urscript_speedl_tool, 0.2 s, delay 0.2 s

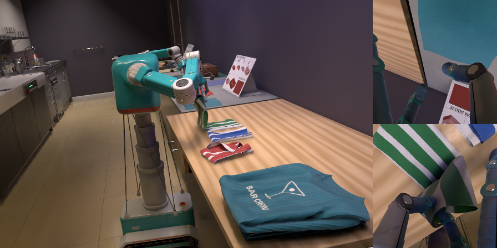R 40 386 1739, 10 99 3, -97 10 -22, 0, tips 0 -6 120, 84 0 118, 0 7 121, -75 0 122. L -5 356 2330, 48 83 -29, -71 56 43, 30, tips 0 22 123, 92 0 112, 0 -22 123, -96 0 109. Base. Camera 1357, -3 29 96, 99 11 0

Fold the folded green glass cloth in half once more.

speedl(in_tool([0.001, -0.006, 0.003, 0.00, 0.00, 0.00]), a=5) # right
rq_move(255) # right
set_thumb([0.000, 0.000, 0.000]) # right
set_index([0.000, 0.000, 0.000]) # right
set_middle([0.000, 0.000, 0.000]) # right
set_ring([0.000, 0.000, 0.000]) # right
speedl(in_tool([-0.003, -0.003, 0.004, 0.00, 0.00, 0.00]), a=5) # left
rq_move(195) # left
set_thumb([0.000, 0.000, 0.000]) # left
set_index([0.000, 0.000, 0.000]) # left
set_middle([0.000, 0.000, 0.000]) # left
set_ring([0.000, 0.000, 0.000]) # left
set_base([0.013, -0.002, -0.04])
